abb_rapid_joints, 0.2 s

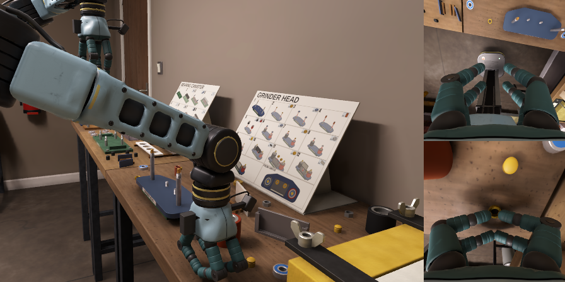R joints 82 80 -107 81 -87 65 -89, 422 -531 -1, 0 0 -100, -2 -100 0, 9, tips 19 -12 109, 19 13 109, -19 7 108, -19 -7 108. L joints 116 7 -88 83 -65 98 -12, 408 -45 320, 0 0 -100, 0 -100 0, 30, tips 19 23 131, 19 -23 132, -19 -23 132, -19 23 132. Torso joints 734. Base. Camera 127 -916 334, 59 78 -21, 80 -60 3
T_ROB_R: MoveAbsJ [82.0,80.3,-106.5,80.7,-87.3,65.4,-88.6], vmax, fine, tool0;
T_ROB_R: g_MoveTo 8.5;
T_ROB_R: Set_thumb [18.6,-11.7,109.2];
T_ROB_R: Set_index [18.6,13.0,109.2];
T_ROB_R: Set_middle [-18.6,6.5,107.7];
T_ROB_R: Set_ring [-18.6,-6.6,107.7];
T_ROB_L: MoveAbsJ [116.0,7.5,-87.7,82.9,-64.9,98.4,-12.2], vmax, fine, tool0;
T_ROB_L: g_MoveTo 29.7;
T_ROB_L: Set_thumb [18.6,22.8,131.5];
T_ROB_L: Set_index [18.6,-23.1,131.5];
T_ROB_L: Set_middle [-18.6,-23.1,131.5];
T_ROB_L: Set_ring [-18.6,23.1,131.5];
Set_torso [734.5];
Set_base [0.0,0.0,0.0];

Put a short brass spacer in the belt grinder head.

T_ROB_R: MoveAbsJ [82.4,80.6,-106.2,81.2,-87.5,66.1,-88.4], vmax, fine, tool0;
T_ROB_R: g_MoveTo 0.0;
T_ROB_R: Set_thumb [18.6,-6.7,106.2];
T_ROB_R: Set_index [18.6,5.0,104.2];
T_ROB_R: Set_middle [-18.6,2.5,104.7];
T_ROB_R: Set_ring [-18.6,-2.6,104.7];
T_ROB_L: g_MoveTo 29.1;
T_ROB_L: Set_thumb [18.6,22.7,131.5];
T_ROB_L: Set_index [18.6,-23.0,131.6];
T_ROB_L: Set_middle [-18.6,-23.0,131.6];
T_ROB_L: Set_ring [-18.6,23.0,131.6];
